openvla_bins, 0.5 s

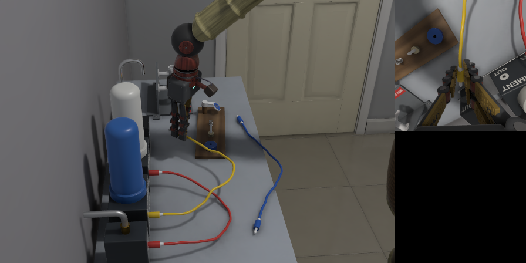R -44 -3 1401, -8 79 60, -51 49 -71, 13. Camera 1717, -1 -83 -56

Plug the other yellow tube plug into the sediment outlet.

123 145 100 127 71 90 0
